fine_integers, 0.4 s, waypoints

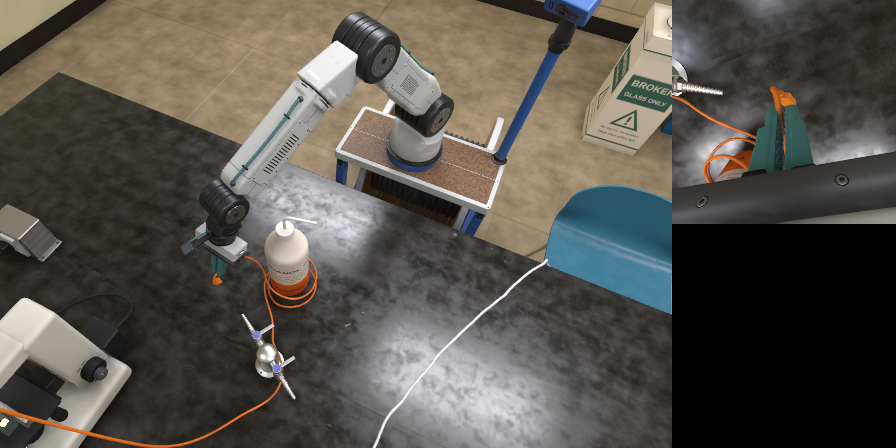R 913 -304 937, 25 -10 -96, -12 -99 7, 5. Camera 1267 132 1910, -51 -20 -83, -43 90 4
91294,-30384,93720,30283,-1737,3995,467

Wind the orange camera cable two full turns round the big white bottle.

86516,-40108,91194,29189,-4131,5441,14
